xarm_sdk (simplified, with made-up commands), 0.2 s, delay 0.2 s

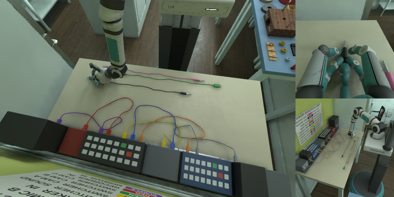R 433 -480 14, -1 -82 -57, -59 47 -66, 24, tips 0 -28 146, 27 -9 147, 8 9 147, 12 -17 93, -10 -4 146. Base. Camera 819 6 735, -39 -15 -91, -21 97 -7
arm.set_servo_cartesian([433.1, -480.2, 13.7, -131.0, -28.9, -157.8])
arm.set_gripper_position(132)
arm.move_thumb(0.0, -28.1, 146.4)
arm.move_index(27.3, -9.2, 146.7)
arm.move_middle(7.8, 8.7, 146.5)
arm.move_ring(12.3, -16.9, 92.5)
arm.move_little(-10.2, -4.2, 146.2)
base.move(0.0, 0.0, 0.0)

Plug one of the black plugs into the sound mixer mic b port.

arm.set_servo_cartesian([432.8, -480.2, 12.1, -131.1, -28.9, -157.8])
arm.set_gripper_position(41)
arm.move_thumb(0.0, -28.0, 146.8)
arm.move_index(27.4, -9.1, 145.9)
arm.move_middle(-1.8, -0.5, 138.6)
arm.move_ring(11.9, -16.8, 92.9)
arm.move_little(2.7, 2.0, 137.3)
base.move(0.3, -0.2, 0.0)
